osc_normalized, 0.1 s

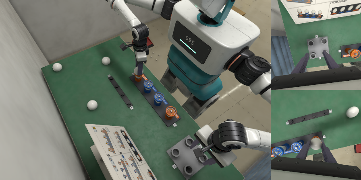R 284 -167 106, 0 0 -100, -39 -92 0, 50. L 340 360 147, 0 0 -100, 0 -100 0, 64. Base. Camera 639 329 848, -30 -44 -85, -84 54 1

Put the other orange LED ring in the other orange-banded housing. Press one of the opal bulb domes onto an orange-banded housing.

[-0.001, -0.002, -0.019, 0.000, 0.000, 0.000, 0.38, 0.000, 0.000, 0.000, 0.000, 0.000, 0.000, 0.00, 0.000, 0.000, 0.000]
